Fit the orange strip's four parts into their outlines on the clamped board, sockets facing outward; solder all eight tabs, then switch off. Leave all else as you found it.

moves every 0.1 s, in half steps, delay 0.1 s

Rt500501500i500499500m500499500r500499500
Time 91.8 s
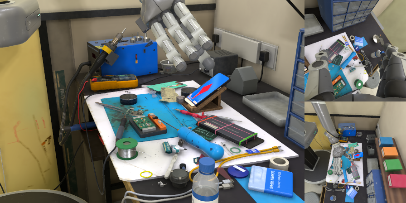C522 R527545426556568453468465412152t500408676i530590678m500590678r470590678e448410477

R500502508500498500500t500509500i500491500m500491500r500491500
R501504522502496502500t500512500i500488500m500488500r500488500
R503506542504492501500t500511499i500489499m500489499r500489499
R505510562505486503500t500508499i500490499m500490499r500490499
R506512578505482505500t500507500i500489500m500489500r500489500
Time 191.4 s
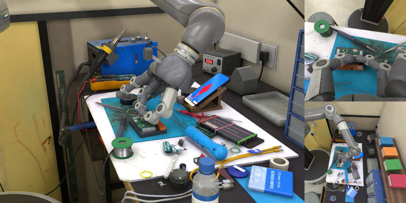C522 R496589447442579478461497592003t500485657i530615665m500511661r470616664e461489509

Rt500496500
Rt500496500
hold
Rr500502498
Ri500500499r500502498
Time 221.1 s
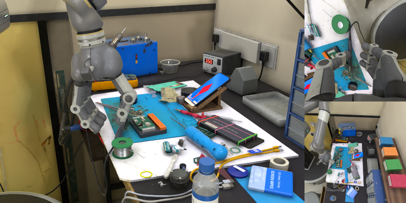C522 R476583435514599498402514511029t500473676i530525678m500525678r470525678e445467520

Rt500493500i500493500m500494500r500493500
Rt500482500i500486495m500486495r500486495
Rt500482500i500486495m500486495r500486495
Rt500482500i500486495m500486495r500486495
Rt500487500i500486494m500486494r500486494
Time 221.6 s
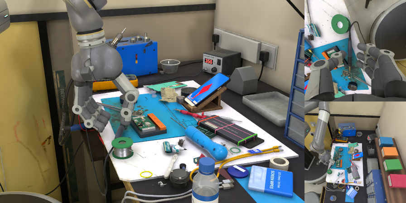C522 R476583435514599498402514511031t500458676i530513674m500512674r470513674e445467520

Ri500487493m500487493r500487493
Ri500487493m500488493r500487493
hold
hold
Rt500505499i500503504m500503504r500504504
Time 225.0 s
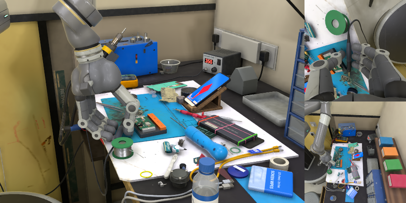C522 R477591435520598498403520512018t500459677i530500670m500500670r470500670e447473520

Rt500510501m500500501
Rt500511500
hold
hold
R496508501
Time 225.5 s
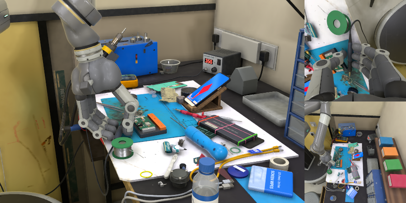C522 R478591435521598498403521511014t500463678i530500670m500500671r470500670e447473520

hold
hold
hold
hold
hold
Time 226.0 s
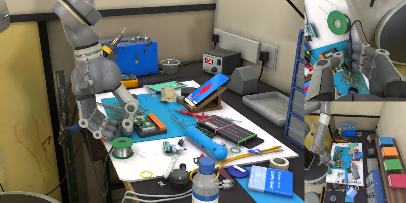C522 R478591435521598498403521511013t500464678i530500670m500500671r470500670e447473520

hold
hold
R496506503500500498500
R496504501498500492500
R498504500499500494500
R500506500499500496500t500506499m500500499
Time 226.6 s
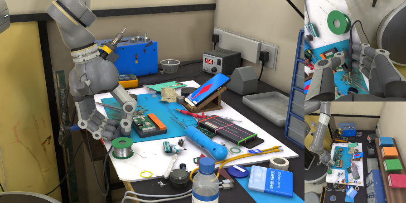C522 R477591435526597497404526511010t500467678i530500670m500500671r470500670e446473521

Rt500507500
Rt500507500
Rt500508500i500500501m500498499
Rt500507499i500499501m500497499r500499501
Rm500496499
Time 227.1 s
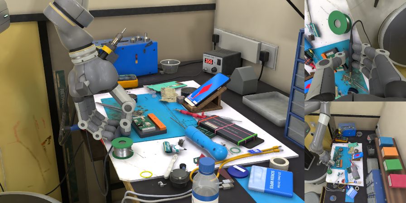C522 R478591435528596496405528511009t500469679i530500671m500501671r470501670e445474521

hold
Rt500514498i500500499m500499500
Rm500498499r500499499
Rt500514497i500501498
Ri500500498m500497498r500499498
Ri500498499m500495498r500498498
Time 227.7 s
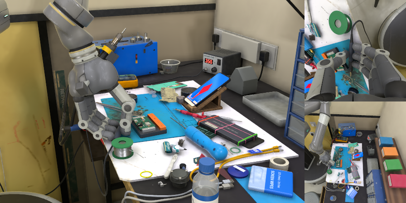C522 R478591435528596496405528511008t500470679i530501671m500501671r470501671e445474521

Rm500494497r500497498
Ri500496500m500493496r500496498
hold
hold
Ri500501501m500499500r500500501
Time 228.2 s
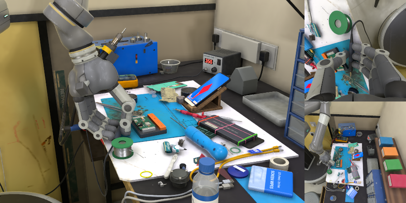C522 R478591435528596496405528511008t500470679i530499670m500501670r470500670e445474521

hold
Ri500502501m500498501r500499502
Rm500496500r500498501
Ri500501500m500494499r500497500
R498504500m500493497r500496498
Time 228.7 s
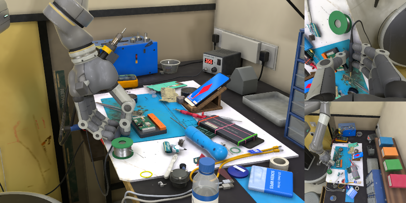C522 R478591435528596496405528511008t500470679i530501671m500502672r470501672e445474521

R500500500
R500496500i500499500m500499498r500499499
R500492500i500497499r500500498
R500490500i500495499r500501499
R498490498t500512497i500493497m500495496r500500498
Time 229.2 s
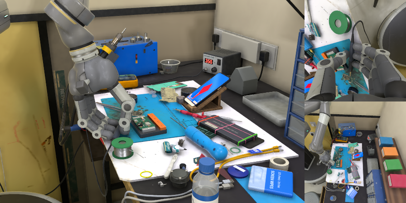C522 R478590435527596497404527511008t500472679i530502671m500503672r470501672e445472521

Rt500512497i500492496m500492495r500497497
R500498500t500513497m500491495r500493496
Ri500493496m500492496r500493497
hold
hold
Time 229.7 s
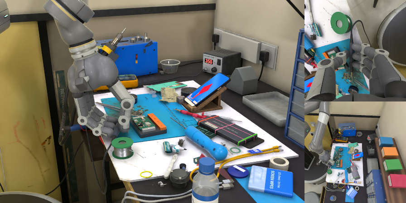C522 R478589435527596497404527511007t500471679i530499670m500501670r470501670e445471521

hold
R500488500e494498501
R500476500
R500466498500502500500
R499460494498506502500
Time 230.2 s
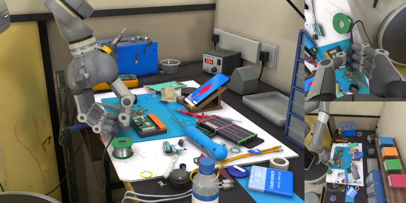C522 R478586435527596497404527511007t500471680i530499670m500501670r470501670e443470522

R495462485495512507500
R493468475494520509500
R494478471492526512500
R494486469490526512500e495504505
R494488469490526512500
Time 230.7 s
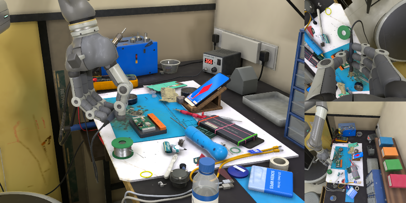C522 R476577430519598489405521524007t500471680i530499670m500501670r470501670e440463521

R494488469490526512500
R493490467490526512500
R493490467488526513500
R494490469490526512500
R492490469490526512500
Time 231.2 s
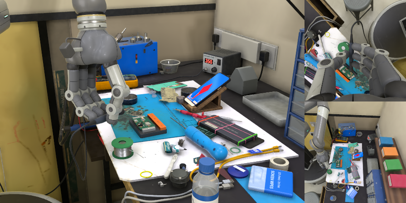C522 R474574421503597477412514546007t500471680i530499670m500501670r470501670e442465521

R492490469491528514500
R494490469490526512500
R493490467490526512500e526530488
R493490467490526512500
R493490467490526512500
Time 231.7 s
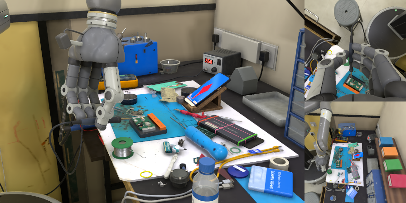C522 R471571412485594470425509566007t500471680i530499670m500501670r470501670e448470518

R494490469493526514500
R493492465493526514500
R496496462490526512500
R500506459492522510500
R504516458493516507500
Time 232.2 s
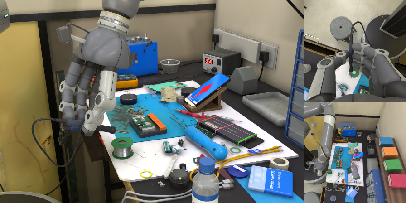C522 R469568402465589469444507582007t500471680i530499670m500501670r470501670e458477511

R507520466497510505500
R508516480
R504508491
R502502498
hold
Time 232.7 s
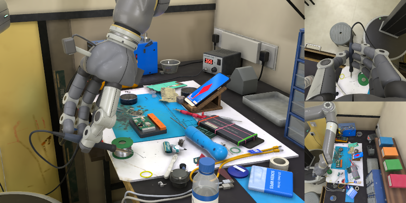C522 R470572394459586470451507587007t500471680i530499670m500501670r470501670e465482503

R500500500
hold
R500500500
hold
hold
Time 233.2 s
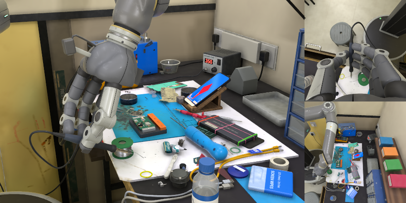C522 R470572394460586470450507587007t500471680i530499670m500501670r470501670e465482503

R505502503
R511506506
R520510510
R525512511
R516512509
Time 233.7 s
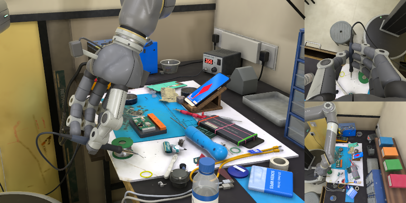C522 R474574396460586470450507586007t500471680i530499670m500501670r470501670e465482503

R507510503
R502506500
hold
hold
hold
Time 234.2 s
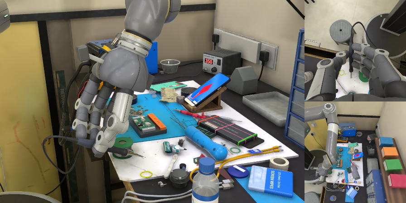C522 R475576397460586470450507586007t500471680i530499670m500501670r470501670e465483503

hold
R500502500
Re499512504
hold
hold
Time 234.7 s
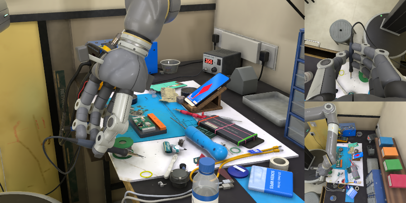C522 R475576397460586470450507587007t500471680i530499670m500501670r470500670e465484503

hold
hold
R500488500
R498478502
R499470515
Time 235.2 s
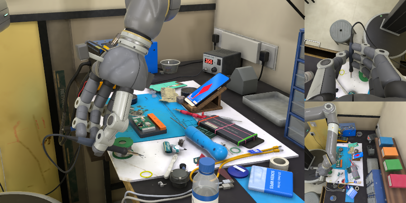C522 R475575397460586470450507586007t500471680i530499670m500501670r470501670e465484503

R498470531
R497482554
R494496571
R494502579
R494502581
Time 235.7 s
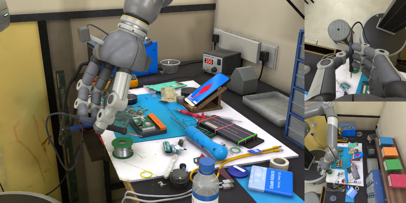C522 R474570410460586469450508586007t500471680i530499670m500501670r470501670e458479511

R493502577
R494504571e454494536
R498508547e468502525
R499512523e489502508
R502508508
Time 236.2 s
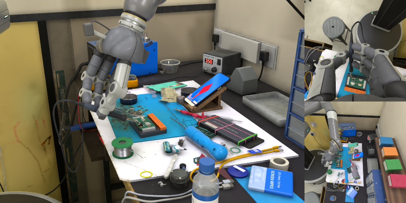C522 R473572428460586469450508586007t500471680i530499670m500501670r470501670e445476522

hold
hold
hold
hold
R498504500
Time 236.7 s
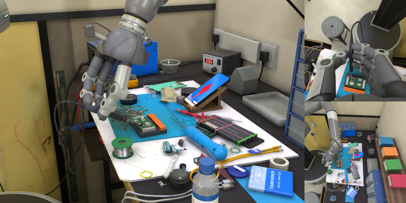C522 R473572428460586470450507586007t500471680i530499670m500501670r470501670e445476522

R498508500
R500508500
R500506500
R500506500
R500504500
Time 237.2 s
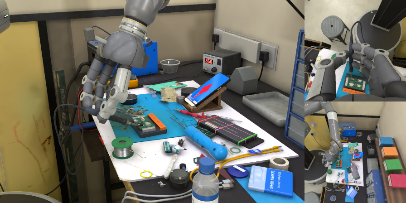C522 R473574428460586470450507586007t500471680i530499670m500501670r470501670e445477522

R500502500
Ri500501500m500498500r500499501
Ri500502500r500498501
Rm500496500r500497500
Rr500495499
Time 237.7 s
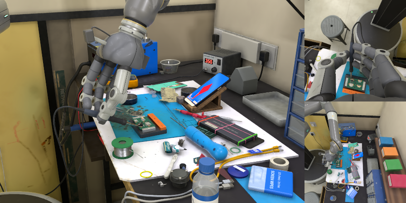C522 R473575428460586470450507586008t500472679i530502671m500503672r470502672e445477522

Ri500497499m500493498r500494499
Ri500495498m500491495r500493497
hold
hold
Ri500498499m500495496r500497497
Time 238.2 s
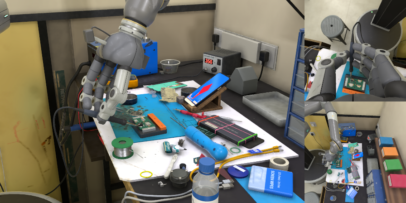C522 R473575428460586470450507586007t500472680i530501671m500503673r470502672e445477522

R500502500i500497499m500494496
Ri500496499m500493496r500496497
Ri500494498m500491495r500493496
Rr500491496
Ri500493497m500491495
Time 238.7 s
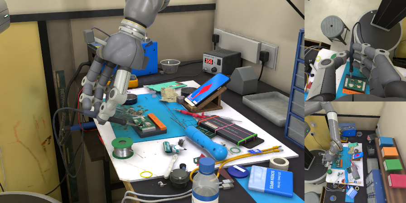C522 R473575428460586470450507586007t500472680i530501672m500502672r470502671e445478522

hold
hold
hold
hold
hold
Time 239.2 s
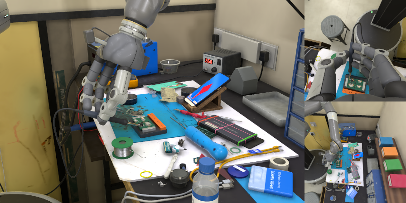C522 R473575428460586470450507586006t500471680i530500672m500501671r470500670e445478522

R502494500
R506490501
R517492503
R526496505
R521502504
R511506502
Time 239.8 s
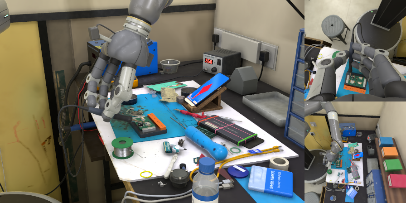C522 R476573429460586470450507586006t500471680i530500672m500501671r470500670e446477521

R504506499
R500504500
hold
R500502500
hold
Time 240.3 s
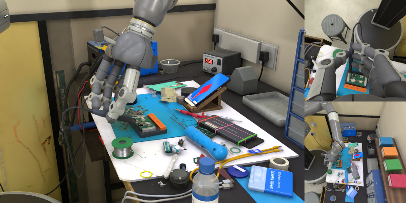C522 R477575429460586470450507587006t500471680i530500672m500501671r470500670e447477521

hold
hold
hold
hold
hold
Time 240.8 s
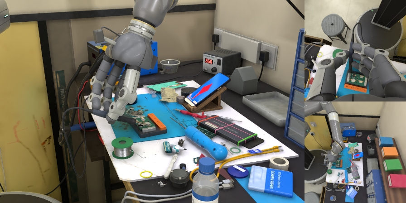C522 R478575429460586470450507586006t500471680i530500672m500501671r470500670e447478521

hold
hold
hold
hold
hold
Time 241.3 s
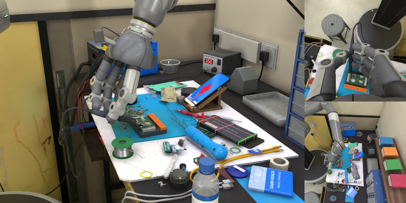C522 R478575429460586470450507586006t500471680i530500672m500501671r470500670e447478521

hold
R500500498
hold
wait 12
R500502498
hold
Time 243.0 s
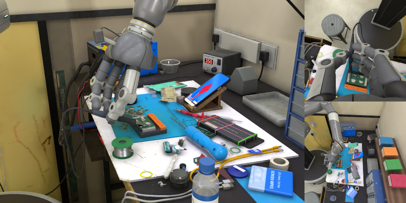C522 R477575429460586470450507586006t500471680i530500672m500501671r470500670e447478521

hold
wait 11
R500494500
R500488500
hold
hold
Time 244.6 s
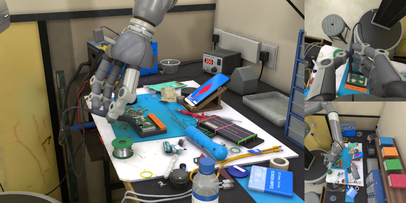C522 R477574429460586470450507586006t500471680i530500672m500501671r470500670e447477520

hold
R497500505
R494500509
R495502507
R496506503
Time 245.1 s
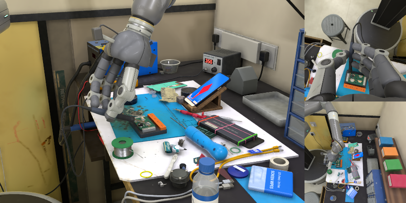C522 R477574430460586470450507586006t500471680i530500672m500501671r470500670e446477521

R498506500
R500504500
R500504500
R500504500
R500502500
